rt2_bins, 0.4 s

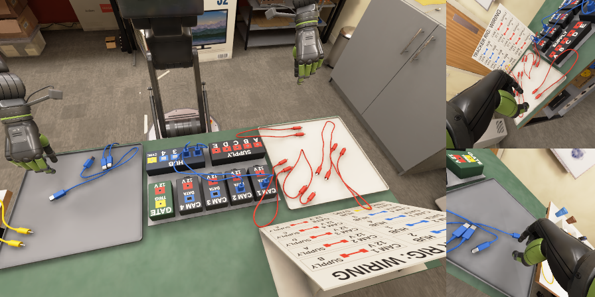R 524 -375 77, 5 -1 -100, 99 11 5, 12, tips 15 28 125, 15 67 126, 6 43 74, -10 40 66, -21 39 60. L 403 402 203, 3 18 -98, -99 17 0, 12, tips 15 -27 124, 15 -66 125, 6 -43 74, -10 -41 66, -21 -39 59. Base. Camera 916 21 625, -54 16 -82, 20 98 5

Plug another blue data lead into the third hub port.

0 152 131 133 86 127 167 222 128 128 128 128 128 128 128 128 128 128 128 128 128 128 128 128 128 128 128 128 128 222 128 128 128 128 128 128 128 128 128 128 128 128 128 128 128 128 128 128
